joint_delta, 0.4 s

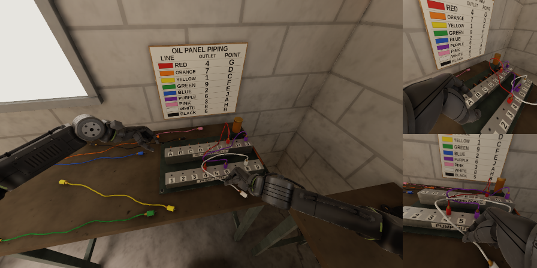R joints 36 59 -65 134 22 -53 96, 423 -96 65, 4 57 -82, 100 -8 0, 0, tips 13 36 105, 13 46 106, 5 38 53, -9 36 47, -18 35 43. L joints 58 65 -58 109 95 -49 39, 509 175 179, -21 -63 -75, -97 20 10, 17, tips 13 -19 105, 13 -60 105, 5 -37 63, -9 -33 56, -18 -33 50. Torso joints 744. Base. Head 0 42. Camera 137 0 571, 74 0 -67, 0 -100 0

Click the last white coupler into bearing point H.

R493479496492482491503501t502520492i504481492m500500500r500499499l500500500 L500500500500500500500499t500500500i500500500m500500500r500500500l501500499 B500500500
